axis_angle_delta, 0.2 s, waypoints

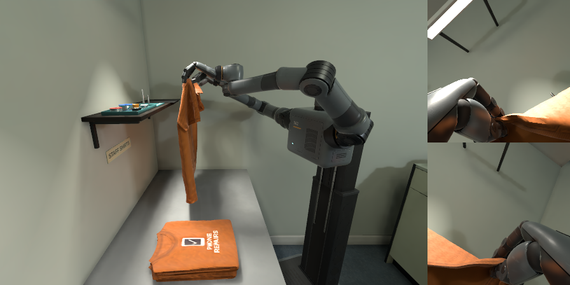R 577 -517 702, 82 -16 -54, 51 -20 84, 0, tips 16 40 124, 24 53 125, 6 51 126, -13 48 121. L 671 -151 725, 78 -21 -58, -57 14 -81, 0, tips 16 -38 124, 24 -52 125, 6 -53 126, -13 -47 121. Base. Camera 808 785 722, -26 -92 -29, -96 27 -2

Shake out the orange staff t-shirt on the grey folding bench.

right position: -0.4 -0.5 2.2; rotation: -0.83 0.56 0.04 4.5; thumb: 0.4 2.9 -1.4; index: -0.1 -1.6 -0.7; middle: 0.0 -1.1 -0.6; ring: 0.0 0.0 0.0
left position: -0.1 -0.1 -0.5; rotation: 0.53 -0.60 -0.59 0.1; thumb: 0.5 -3.2 -1.4; index: -0.1 1.9 -0.8; middle: 0.0 1.0 -0.5; ring: 0.0 0.0 0.0
base: 0.0 0.0 0.0
